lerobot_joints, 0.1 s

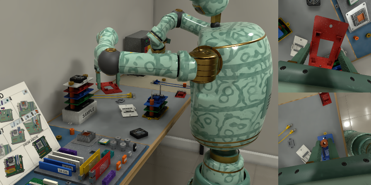R joints 114 33 -101 127 147 -130 50, 362 -181 202, 0 -39 -92, -100 0 0, 19. L joints 101 24 -86 90 130 -117 61, 516 90 197, 0 0 -100, 71 71 0, 75. Torso joints 292. Base. Camera -159 1404 698, 35 -87 -34, -93 -38 1
{"right_j1.pos": 114.3, "right_j2.pos": 32.5, "right_j3.pos": -101.0, "right_j4.pos": 127.4, "right_j5.pos": 146.7, "right_j6.pos": -129.8, "right_j7.pos": 49.8, "right_grip.pos": 17, "left_j1.pos": 100.5, "left_j2.pos": 23.8, "left_j3.pos": -85.6, "left_j4.pos": 90.3, "left_j5.pos": 130.1, "left_j6.pos": -116.6, "left_j7.pos": 60.8, "left_grip.pos": 69, "t1.pos": 292.2, "forward.pos": 0.0, "left.pos": 0.0, "turn_left.pos": 0.0}

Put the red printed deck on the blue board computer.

{"right_j1.pos": 112.0, "right_j2.pos": 30.5, "right_j3.pos": -101.4, "right_j4.pos": 126.2, "right_j5.pos": 144.3, "right_j6.pos": -128.8, "right_j7.pos": 50.3, "right_grip.pos": 13, "left_j1.pos": 100.5, "left_j2.pos": 23.8, "left_j3.pos": -85.6, "left_j4.pos": 90.3, "left_j5.pos": 130.1, "left_j6.pos": -116.6, "left_j7.pos": 60.7, "left_grip.pos": 63, "t1.pos": 292.2, "forward.pos": 0.0, "left.pos": 0.0, "turn_left.pos": 0.0}
